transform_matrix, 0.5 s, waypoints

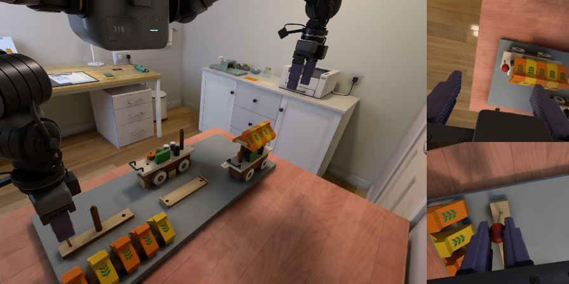R 459 -425 96, 0 0 -100, -100 1 0, 20. L 603 238 331, 0 0 -100, 0 -100 0, 94. Base. Camera 839 -454 486, -54 67 -51, 74 66 9
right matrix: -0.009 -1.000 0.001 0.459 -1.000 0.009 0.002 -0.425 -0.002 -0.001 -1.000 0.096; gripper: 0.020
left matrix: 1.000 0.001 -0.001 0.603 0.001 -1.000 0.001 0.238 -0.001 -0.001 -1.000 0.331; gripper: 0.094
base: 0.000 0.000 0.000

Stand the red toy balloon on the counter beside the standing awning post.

right matrix: -0.008 -1.000 0.001 0.454 -1.000 0.008 0.002 -0.399 -0.002 -0.001 -1.000 0.172; gripper: 0.000
left matrix: 1.000 0.001 -0.001 0.604 0.001 -1.000 0.000 0.238 -0.001 0.000 -1.000 0.331
